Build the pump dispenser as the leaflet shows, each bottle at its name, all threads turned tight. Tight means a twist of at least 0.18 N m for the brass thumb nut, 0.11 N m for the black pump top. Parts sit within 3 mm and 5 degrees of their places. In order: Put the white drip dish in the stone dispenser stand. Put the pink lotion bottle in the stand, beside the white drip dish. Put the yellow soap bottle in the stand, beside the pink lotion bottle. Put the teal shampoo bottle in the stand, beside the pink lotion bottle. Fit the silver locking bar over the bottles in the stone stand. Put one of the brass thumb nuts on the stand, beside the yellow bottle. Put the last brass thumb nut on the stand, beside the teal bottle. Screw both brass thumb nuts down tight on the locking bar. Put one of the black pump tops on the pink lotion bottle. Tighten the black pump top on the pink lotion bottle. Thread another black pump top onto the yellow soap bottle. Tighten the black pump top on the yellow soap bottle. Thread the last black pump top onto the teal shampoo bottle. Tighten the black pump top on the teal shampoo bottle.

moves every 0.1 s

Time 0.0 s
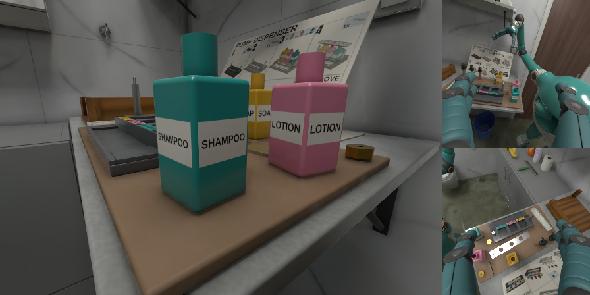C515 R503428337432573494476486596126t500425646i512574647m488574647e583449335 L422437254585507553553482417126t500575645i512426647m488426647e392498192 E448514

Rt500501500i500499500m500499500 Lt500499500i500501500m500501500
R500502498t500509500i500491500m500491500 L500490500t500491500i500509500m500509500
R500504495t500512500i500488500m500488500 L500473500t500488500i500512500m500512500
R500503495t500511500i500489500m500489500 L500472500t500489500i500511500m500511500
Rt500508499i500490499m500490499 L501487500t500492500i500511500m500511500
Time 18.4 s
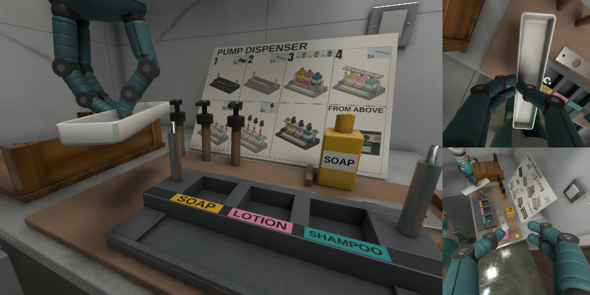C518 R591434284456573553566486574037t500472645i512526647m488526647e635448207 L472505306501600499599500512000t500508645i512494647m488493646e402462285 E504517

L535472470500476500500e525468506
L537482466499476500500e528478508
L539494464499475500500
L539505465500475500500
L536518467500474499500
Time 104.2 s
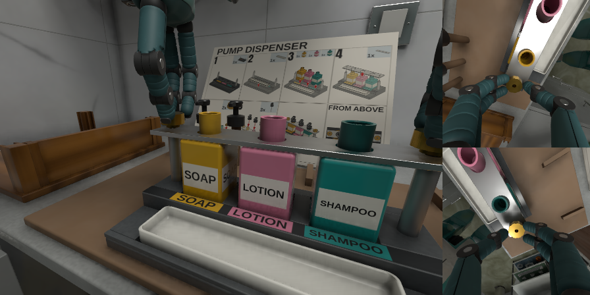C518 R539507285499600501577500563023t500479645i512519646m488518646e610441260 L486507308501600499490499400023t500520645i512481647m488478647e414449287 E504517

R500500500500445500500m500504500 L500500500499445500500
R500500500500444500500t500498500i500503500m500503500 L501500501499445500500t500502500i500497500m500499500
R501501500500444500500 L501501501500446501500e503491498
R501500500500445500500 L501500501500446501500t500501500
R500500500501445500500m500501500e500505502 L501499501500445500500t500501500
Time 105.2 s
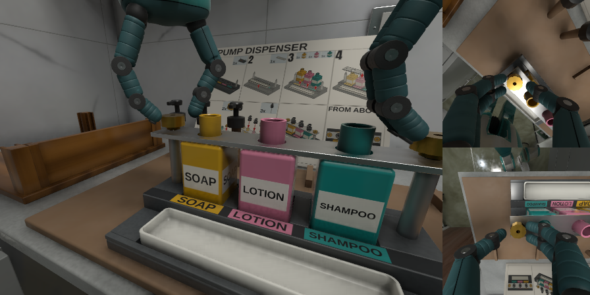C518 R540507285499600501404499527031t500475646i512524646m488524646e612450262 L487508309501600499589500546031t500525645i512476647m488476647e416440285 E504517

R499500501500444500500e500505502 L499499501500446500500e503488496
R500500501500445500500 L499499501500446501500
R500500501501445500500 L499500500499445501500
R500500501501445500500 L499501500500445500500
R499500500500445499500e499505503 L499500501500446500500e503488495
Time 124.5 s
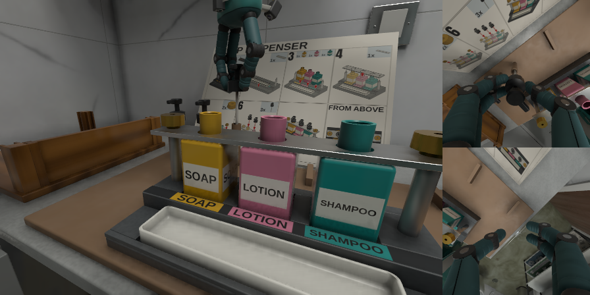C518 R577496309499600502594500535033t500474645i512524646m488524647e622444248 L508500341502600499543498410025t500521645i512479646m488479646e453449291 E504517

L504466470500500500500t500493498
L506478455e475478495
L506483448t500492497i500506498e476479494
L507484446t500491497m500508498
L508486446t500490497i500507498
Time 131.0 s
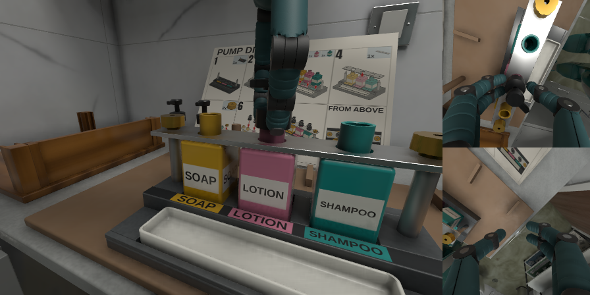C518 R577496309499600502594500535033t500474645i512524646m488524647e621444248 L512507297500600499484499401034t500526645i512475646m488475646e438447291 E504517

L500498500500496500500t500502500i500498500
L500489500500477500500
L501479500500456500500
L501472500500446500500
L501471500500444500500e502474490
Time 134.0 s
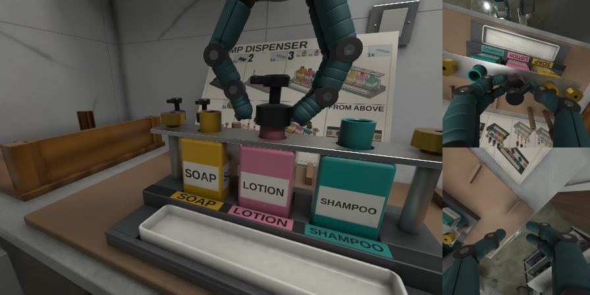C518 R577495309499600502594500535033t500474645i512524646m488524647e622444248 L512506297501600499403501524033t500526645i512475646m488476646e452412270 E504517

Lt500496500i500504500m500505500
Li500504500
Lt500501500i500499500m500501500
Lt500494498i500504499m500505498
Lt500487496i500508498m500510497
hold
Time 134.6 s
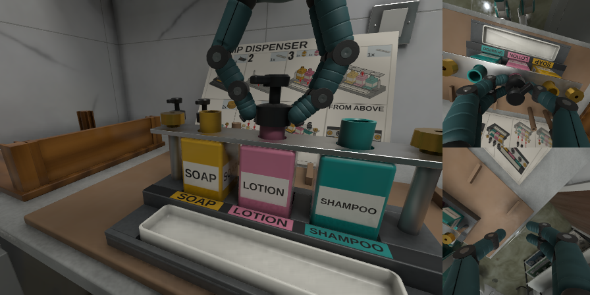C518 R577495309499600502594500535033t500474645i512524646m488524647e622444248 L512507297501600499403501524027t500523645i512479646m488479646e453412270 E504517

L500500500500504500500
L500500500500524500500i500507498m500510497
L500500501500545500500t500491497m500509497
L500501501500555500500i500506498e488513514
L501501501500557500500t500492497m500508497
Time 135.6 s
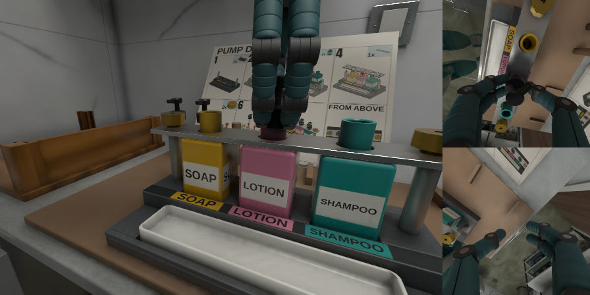C518 R577495309499600502594500535033t500474645i512524646m488524647e622444248 L513507297501600499530501595024t500521645i512480646m488480646e443425281 E504517

L501501499500557500500
L501501499500557500500t500486495i500510497
L500501499500557500500
L500501499500557500500t500487496i500509497m500511497
L501501499500557500500e497512506
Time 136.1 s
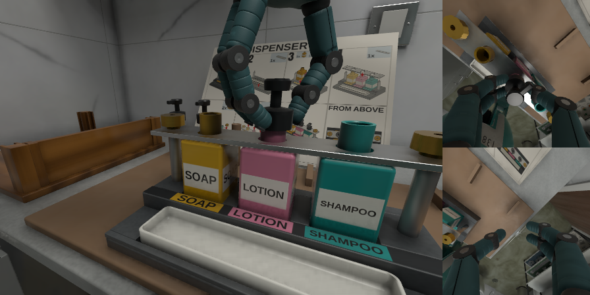C518 R577496309499600502594500535033t500474645i512524646m488524647e621444248 L513507297500600499598500520024t500521645i512480646m488480646e441434286 E504517

L501501498500558500500t500488496
L500501498500558500500m500510497
L499501499500557500500
L499501499500557500500i500508498e497511504
L500501499500557500500t500489496
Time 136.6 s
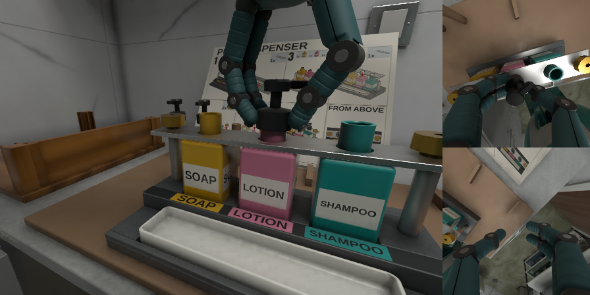C518 R577496309499600502594500535033t500474645i512524646m488524647e622444248 L513507296500600499564499423024t500521645i512480646m488480646e439441289 E504517

L500501499500557500500
L499501499499557500500
L499501499500554500500e498509503
L500501500500534500500
hold
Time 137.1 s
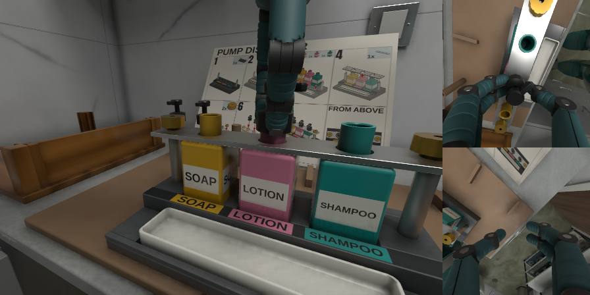C518 R577496309499600502594500535033t500474645i512524646m488524647e621444248 L513508296500600499477500403024t500521645i512480646m488480646e438446291 E504517

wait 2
Lt500495499i500504499m500505499
Lt500499500i500501500m500501500
L500501499t500502500i500498500m500499500
Lt500503500i500497500m500497500
Lt500504500i500496500m500496500
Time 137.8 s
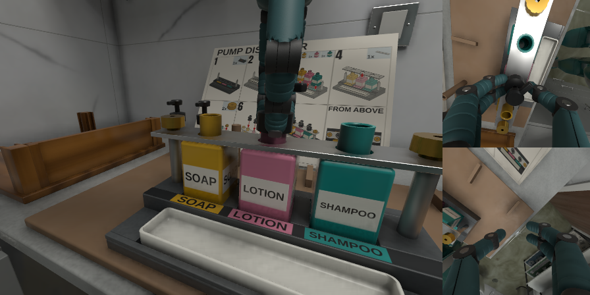C518 R577496309499600502594500535033t500474645i512524646m488524647e621444248 L513508296500600499476499403030t500524645i512477646m488477647e438446291 E504517

hold
hold
hold
L500494500
L500484500i500499500m500499500
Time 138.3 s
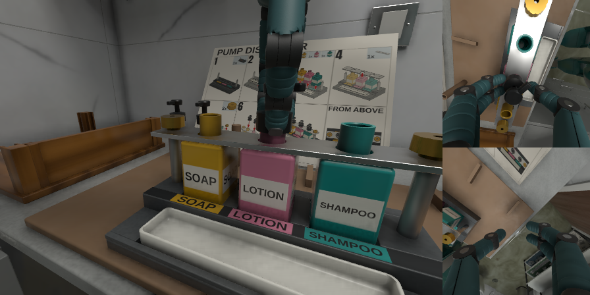C518 R577496309499600502594500535033t500474645i512524646m488524647e621444248 L513506296500600499476499403035t500526645i512475646m488474647e438446291 E504517

L500475500500488500500
L500471500500465500500t500501500i500499500
L501474500500450500500i500499500e502476491
L501483500500445500500t500501500e503478491
L501492501500444500500t500501500e502483492
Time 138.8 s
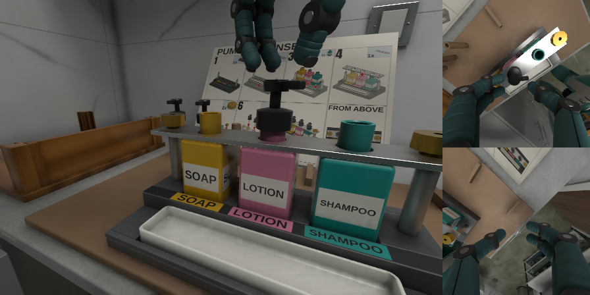C518 R577496309499600502594500535033t500474645i512524646m488524647e621444248 L513494296500600499549499413037t500527645i512474646m488474647e439436287 E504517

L501496501500444500500e502485492
L500500501500443500500e502487493
L500501501500443500500
L500500501500444500500
L500499501500444500500e502485491
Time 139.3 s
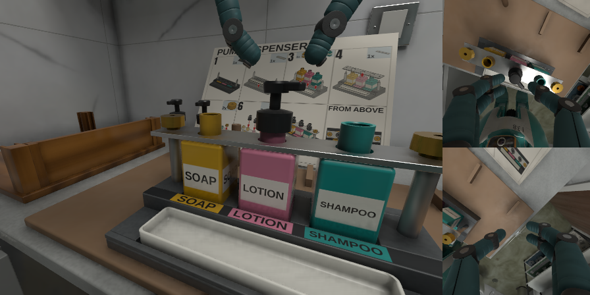C518 R577496309499600502594500535033t500474645i512524646m488524647e621444248 L513494296500600499600500500037t500528645i512474646m488474647e440429283 E504517

L500500500500444500500
L500500500500444500500e503485490
L499500500500444500500
L499500501500444500500e506485489
L499500501500444500500
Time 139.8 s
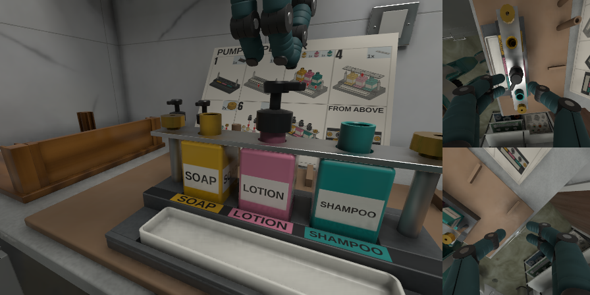C518 R577496309499600502594500535033t500474645i512524646m488524647e621444248 L513494297501600499550501587037t500528645i512474646m488474647e442420277 E504517

L499499500500444500500
L499500500500444500500e508484487
L499500500500444500500
L499500500500444500500
L499500499500444500500e512486485
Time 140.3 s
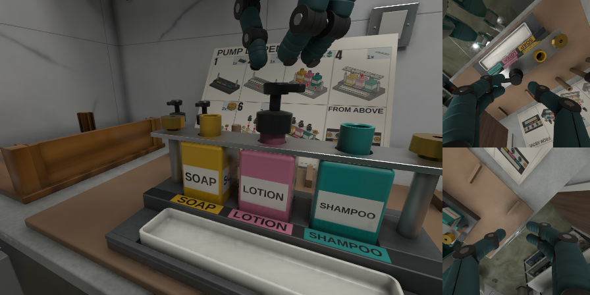C518 R577496309499600502594500535033t500474645i512524646m488524647e621444248 L512494297501600499449501586037t500528645i512474646m488474647e446413270 E504517

L500500499500444500500
L500502499500444500500
L500507499500444500500e516488483
L499516499500444500500e522491484
L499522500500456500500
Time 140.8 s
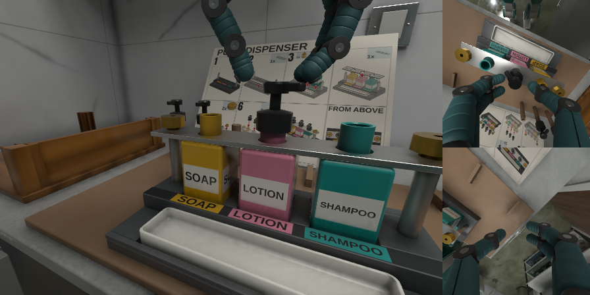C518 R577496309499600502594500535033t500474645i512524646m488524647e621444248 L512499296501600499400501500037t500528645i512474646m488474647e455406261 E504517

L500525500500479500500
L500522500
L500517500
L500510500
L500504499
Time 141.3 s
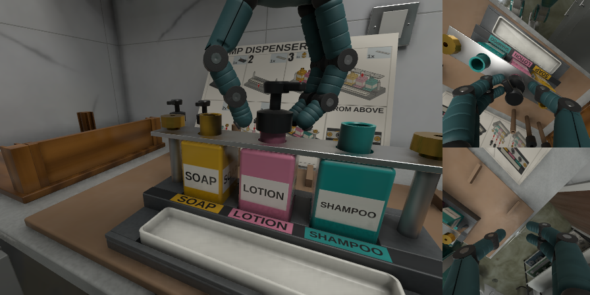C518 R577496309499600502594500535033t500474645i512524646m488524647e621444248 L512508296501600499401500490037t500528645i512474646m488474647e460408263 E504517

hold
L500500500
hold
L500500501t500496500i500504500m500505500
L500500502
L501501502500500499500t500496500i500504500m500505500
Lt500496500i500504500m500504500
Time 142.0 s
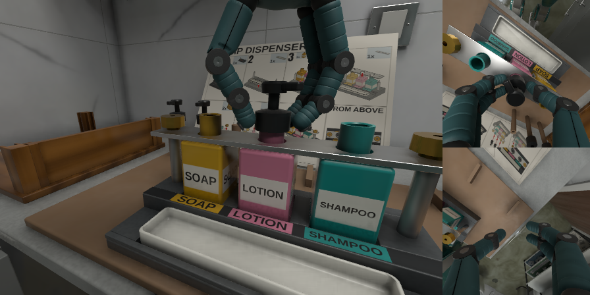C518 R577496309499600502594500535033t500474645i512524646m488524647e621444248 L512508297501600499401501490030t500524645i512477646m488478647e460408263 E504517

L500500500t500496499m500504499
Lt500488496i500509498m500510497
Lt500486495i500509497m500512496
Lt500487496i500509497
Lt500489497
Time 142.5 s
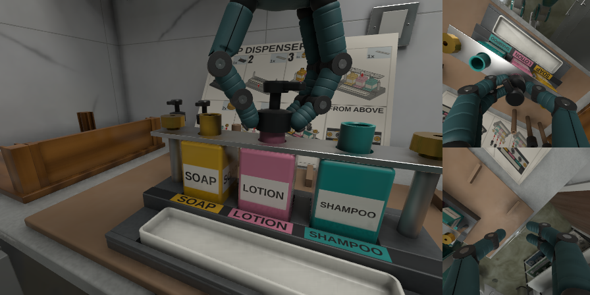C518 R577496309499600502594500535033t500474645i512524646m488524647e621444248 L512508297501600499401501490024t500521645i512480646m488480646e460408263 E504517

Lt500490497i500507498m500509497
L500500500500512500500t500491497
L500500501500533500500i500506499m500508498
L500500501500548500500t500492498
L500500501500553500500m500507498
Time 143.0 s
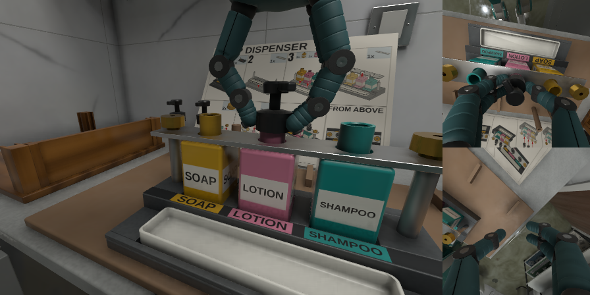C518 R577496309499600502594500535033t500474645i512524646m488524647e621444248 L512508297501600499409502541025t500522645i512480647m488480647e456411267 E504517

L500501501500554500500t500493498i500505498
L501501501501554500500
L501501501501553500500t500493498i500504498m500506498
L501501500500553500500t500494498i500504499
L501501500500554500500
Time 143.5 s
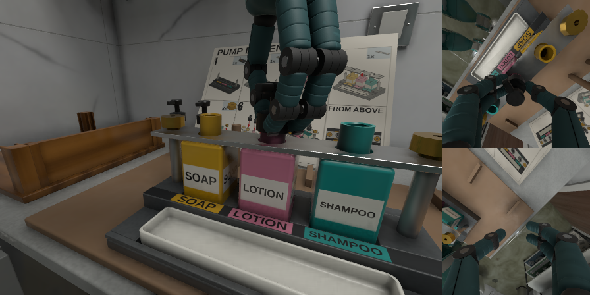C518 R577496309499600502594500535033t500474645i512524646m488524647e621444248 L513508297501600499486502599025t500522645i512480646m488480646e448419276 E504517

L501501500500554500500t500493498
L501501500500554500500i500505498m500507498
L501501500500554500500t500491497i500506498m500508498e494514510
L501501499500553500500t500490497i500507498m500509498
L501501499501553499500
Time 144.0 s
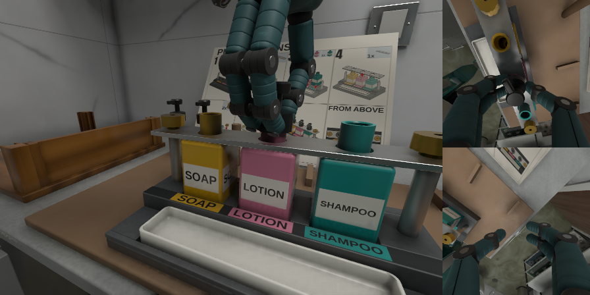C518 R577496309499600502594500535033t500474645i512524646m488524647e621444248 L513508297501600498576501565025t500521645i512480646m488480647e444427282 E504517

L501501499500554499500i500508498m500509497
L501501499500554500500e496512507
L501501499500542500500i500507498
L501500499500521500500
hold
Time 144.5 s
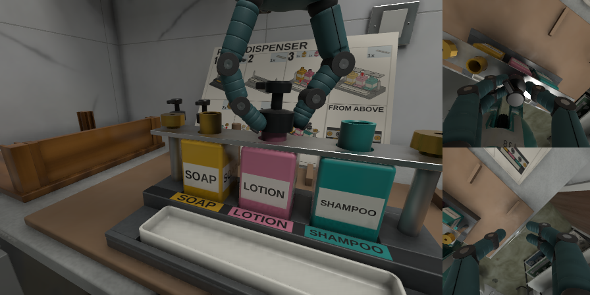C518 R577496309499600502594500535033t500474645i512524646m488524647e622444248 L513508297501600498600499501025t500522645i512480646m488480646e441432285 E504517

L500501500
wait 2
Lt500493498i500505499m500506499
Lt500498500i500502500m500502500
Lt500501500i500499500m500499500
Lt500502500i500498500m500498500
Lt500503500i500497500m500497500
Lt500504500i500496500m500496500
hold
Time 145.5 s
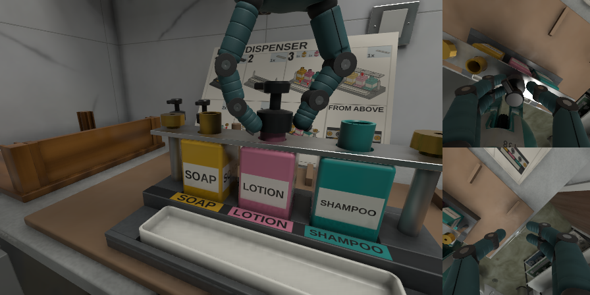C518 R577496309499600502594500535033t500474645i512524646m488524647e622444248 L513508297501600498600499501033t500526646i512476646m488476647e441432285 E504517

hold
Lm500498500
Lt500501500i500499500
L500498500500496500500i500499500
L500489501500476500500
L500479501500455500500
L500472501500445500500i500499500e503474484
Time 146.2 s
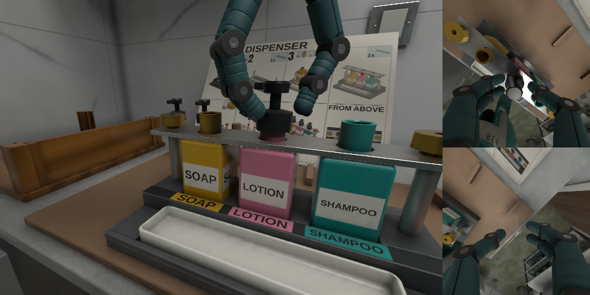C518 R577496309499600502594500535033t500474645i512524646m488524647e622444248 L513504297501600498593499535037t500528646i512474646m488473647e442428283 E504517

L499471500500444500500e503473482
L499478500500444500500e505475482
L499489501499443500500
L499496501499443500500
L499498500499444501500
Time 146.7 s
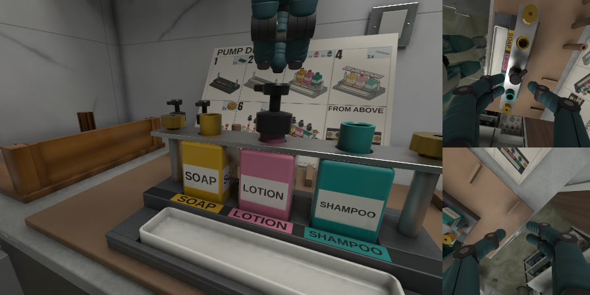C518 R577496309499600502594500535033t500474645i512524646m488524647e621444248 L513495297502600499515501599037t500528646i512473646m488473647e444417274 E504517

L499500499500444501500
L500500500500443500500e512483482
Re500500500 L499501500500443500500
L499504499500444500500
L500509499500444500500
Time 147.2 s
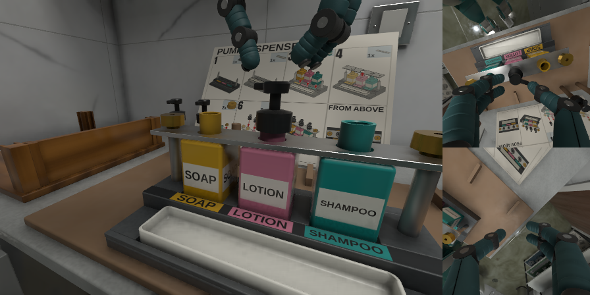C518 R577495309499600502594500535033t500474645i512524646m488524647e621444248 L513495297501600500421501561037t500528646i512473646m488473647e451408265 E504517

L499523499499443500500
L500525500500443500500
L500523499500448500500
L500519499500468500500
L500513499500488500500
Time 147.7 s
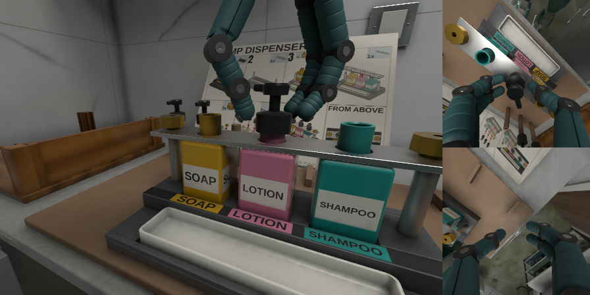C518 R577496309499600502594500535033t500474645i512524646m488524647e621444248 L512507296501600499403501474037t500528646i512473646m488473647e462407260 E504517

L499507500
hold
hold
hold
Lt500496500i500503500m500505500
Lt500495500i500509500
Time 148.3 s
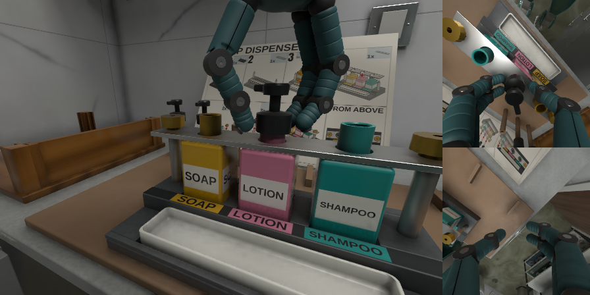C518 R577496309499600502594500535033t500474645i512524646m488524647e621444248 L512509296501600499404501472036t500527646i512473646m488474647e463407261 E504517

Lt500495500i500504500m500505500
Lt500495500i500504500m500506500
Lt500499500i500501500m500501500
Lt500490497i500508498m500507498
Lt500481492i500515495m500514494
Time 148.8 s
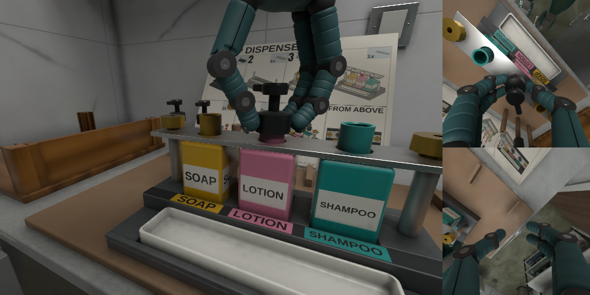C518 R577496309499600502594500535033t500474645i512524646m488524647e621444248 L512509296501600499404501472025t500521645i512479646m488479647e462407261 E504517

Lt500477490i500518494m500518493
L500500500500504500500t500480491i500516494m500516494
L501500501500523500500i500516494m500517494
L501500501500544500500i500516495
L500500501500553500500t500481492
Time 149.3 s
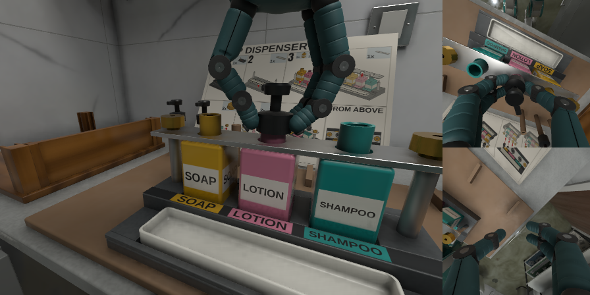C518 R577496309499600502594500535033t500474645i512524646m488524647e621444248 L512509297501600499400501506023t500520645i512480646m488480646e459409264 E504517

L500500501500555500500m500516494
L501500501500555500500
L501501501500555500500
L501501500500555499500
L501501500500555499500
